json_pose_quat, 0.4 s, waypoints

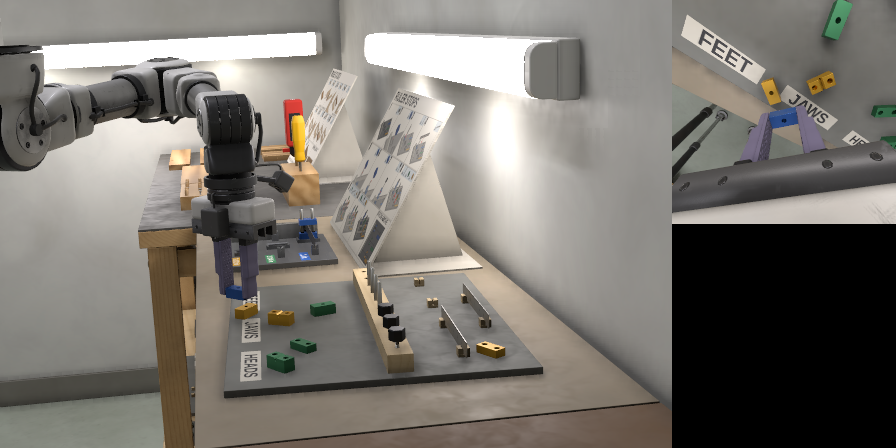R 536 -58 59, 0 -1 -100, 71 -71 1, 31. Base. Camera 511 -1314 404, 12 97 -21, 99 -14 -5
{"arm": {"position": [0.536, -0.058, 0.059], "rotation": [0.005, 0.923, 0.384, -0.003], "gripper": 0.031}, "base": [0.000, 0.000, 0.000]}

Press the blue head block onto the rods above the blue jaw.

{"arm": {"position": [0.575, 0.086, 0.075], "rotation": [0.002, 0.868, 0.496, -0.001], "gripper": 0.000}}
